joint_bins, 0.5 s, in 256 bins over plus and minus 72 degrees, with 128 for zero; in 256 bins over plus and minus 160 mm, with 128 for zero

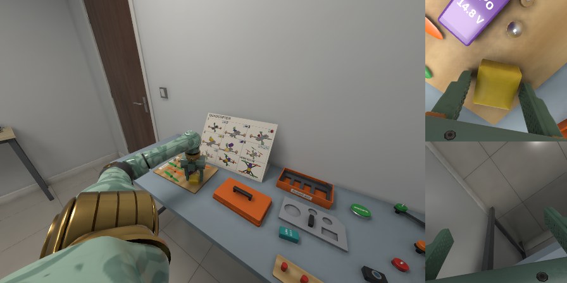R joints 148 81 -133 125 -117 107 -173, 398 -379 137, 0 0 -100, 0 100 0, 110. L joints -12 66 34 96 112 -123 -89, 355 596 30, 0 0 -100, 82 -57 0, 58. Torso joints 236. Base. Head 60 26. Camera 157 80 501, 45 78 -44, 86 -50 0

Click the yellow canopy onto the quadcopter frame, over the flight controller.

128 128 128 128 128 128 128 255 128 128 128 128 128 128 128 49 128 128 128 128 128 128
